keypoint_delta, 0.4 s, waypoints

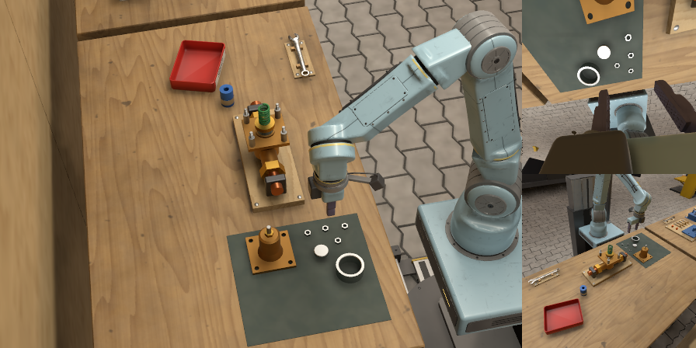R 78 1327 1009, 1 100 0, -18 0 98, 58. Base. Camera 1480, -4 77 64, 100 5 0

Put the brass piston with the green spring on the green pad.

R428437634500500501500499501 B500500500
